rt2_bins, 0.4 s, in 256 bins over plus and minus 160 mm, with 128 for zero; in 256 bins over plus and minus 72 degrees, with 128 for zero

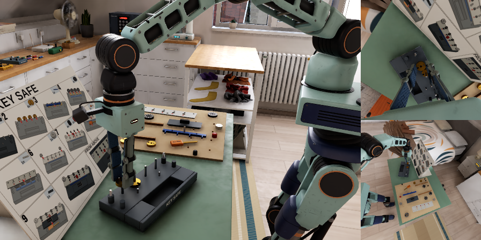R 449 500 79, 0 -1 -100, 94 -34 1, 28. Base. Camera 120 995 476, 33 -86 -40, -92 -38 5

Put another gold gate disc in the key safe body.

0 128 128 125 128 128 128 218 128 128 128
